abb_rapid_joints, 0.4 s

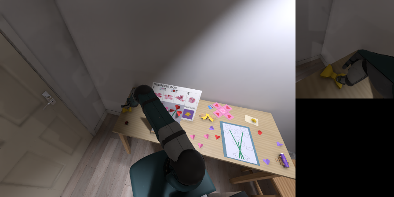R joints -10 82 71 -12 23, 710 147 63, 3 24 -97, 99 -13 0, 15, tips 15 25 125, 15 68 125, 6 43 74. Torso joints 866. Base. Camera 13 152 1011, 61 -17 -78, -28 -96 0
MoveAbsJ [-10.4,81.9,70.6,-11.9,22.7], vmax, fine, tool0;
g_MoveTo 15.5;
Set_thumb [15.4,25.3,124.8];
Set_index [15.4,68.2,125.1];
Set_middle [6.4,43.4,74.3];
Set_torso [866.3];
Set_base [0.0,0.0,0.0];

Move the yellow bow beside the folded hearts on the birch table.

MoveAbsJ [-11.6,88.7,62.7,-11.0,24.0], vmax, fine, tool0;
g_MoveTo 15.1;
Set_thumb [15.6,25.3,124.8];
Set_index [15.4,68.3,125.0];
Set_middle [6.4,43.2,74.8];
Set_base [0.1,0.0,0.0];
